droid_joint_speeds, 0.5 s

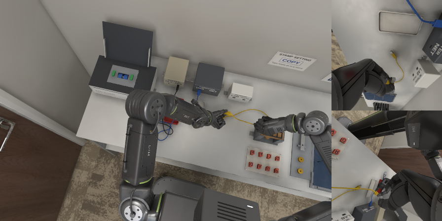R joints 77 63 -66 108 122 -73 -117, 475 -175 243, 53 42 -73, -76 63 -19, 17, tips 12 18 104, 13 60 105, 5 36 63, -9 34 55, -18 33 50. L joints 121 10 -147 112 -35 -12 4, 512 -52 145, 67 -73 -18, 38 13 92, 2, tips 14 -28 104, 14 -48 106, 6 -38 53, -9 -36 47, -18 -35 43. Torso joints 763. Base. Camera 140 138 1159, 30 7 -95, 24 -97 1

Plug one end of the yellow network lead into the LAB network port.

[0.01, -0.39, -0.14, 0.00, -0.30, 0.24, 0.34, 0.79, 0.000, 0.000, 0.000, 0.000, 0.000, 0.000, 0.000, 0.000, 0.000, 0.000, 0.000, 0.000, 0.000, 0.000, 0.000, -0.17, 0.33, 0.06, 0.05, -0.26, -0.30, -0.93, 1.00, 0.000, 0.000, 0.000, 0.000, 0.000, 0.000, 0.000, 0.000, 0.000, 0.000, 0.000, 0.000, 0.000, 0.000, 0.000, -0.003, 0.000, 0.000, 0.000]
